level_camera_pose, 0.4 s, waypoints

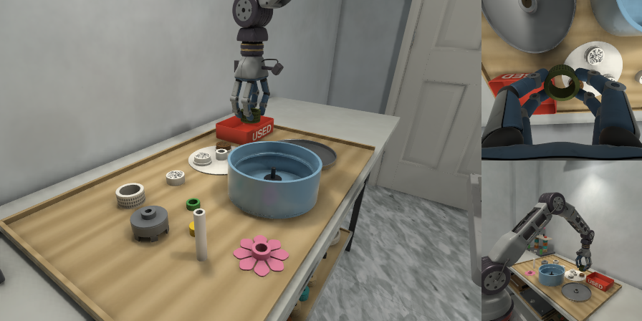R 31 231 781, 1 100 -1, -58 -1 -81, 39, tips 19 -27 146, 18 28 146, -18 27 146, -18 -27 146. Base. Camera 362, 1 44 90, 100 -1 0
R508558445501600499442499419039t500500500i500500500m500500500r500500500 B500500500

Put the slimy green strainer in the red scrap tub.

R500566484501600500441500419024t499512496i500481494m500481494r500519494
